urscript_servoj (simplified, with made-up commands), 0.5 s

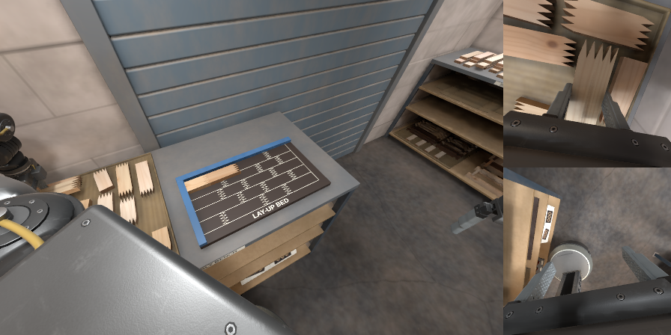R joints 119 42 -122 108 -72 17 153, 505 -330 231, 0 0 -100, 0 -100 0, 110. L joints 75 99 -110 53 -64 14 16, 109 859 70, -11 8 -99, 55 83 0, 47. Torso joints 805. Base. Head 29 49. Camera 118 38 648, 58 32 -75, 48 -88 0
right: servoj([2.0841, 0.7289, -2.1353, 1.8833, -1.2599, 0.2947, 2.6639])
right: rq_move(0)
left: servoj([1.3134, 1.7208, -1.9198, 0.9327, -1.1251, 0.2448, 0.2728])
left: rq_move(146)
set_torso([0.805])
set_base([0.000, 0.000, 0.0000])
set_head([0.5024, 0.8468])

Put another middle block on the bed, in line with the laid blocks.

right: servoj([2.0842, 0.7306, -2.1356, 1.8836, -1.2595, 0.2944, 2.6627])
left: servoj([1.3157, 1.7289, -1.8938, 0.9534, -1.1480, 0.2221, 0.2774])
left: rq_move(179)
